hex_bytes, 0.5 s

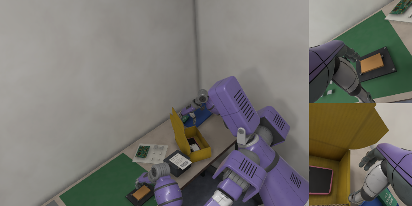R 67 1182 1518, 0 100 -2, -99 0 13, 66, tips 15 6 124, 21 87 125, 4 87 125, -13 88 122. L -177 1176 1002, 0 100 0, 82 0 -57, 96, tips 15 12 123, 21 -106 124, 4 -106 125, -13 -107 122. Base. Camera 1291, -7 55 83, 99 13 0

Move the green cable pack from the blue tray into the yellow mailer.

2D29728E271C7BDB7A4EC800800800800800800800800800800800800800800800800800800000800800800800800800800800800800800800800800800
